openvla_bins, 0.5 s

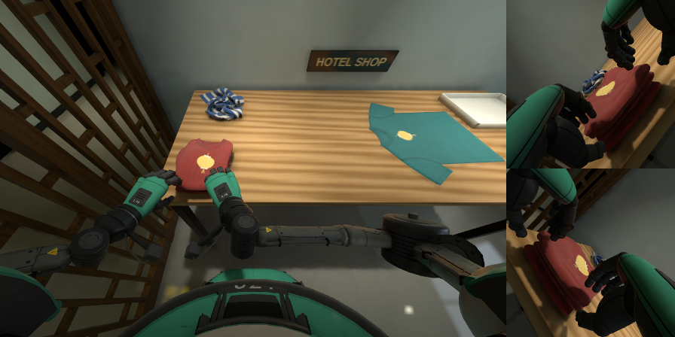R -102 60 506, -11 10 99, -48 -88 3, 35, tips 15 22 125, 21 71 125, 4 71 125, -13 72 122, -28 74 109. L -237 66 505, 3 7 100, -36 93 -5, 35, tips 15 -22 124, 21 -72 125, 4 -72 125, -13 -72 122, -28 -74 109. Base. Head 0 48. Camera 1323, 0 -60 -80

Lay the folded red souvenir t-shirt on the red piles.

133 88 134 109 123 144 92 128 128 128 128 128 128 128 128 128 128 128 128 128 128 128 120 83 135 111 146 131 95 128 128 128 128 128 128 128 128 128 128 128 128 128 128 128 128 128 128 128 128
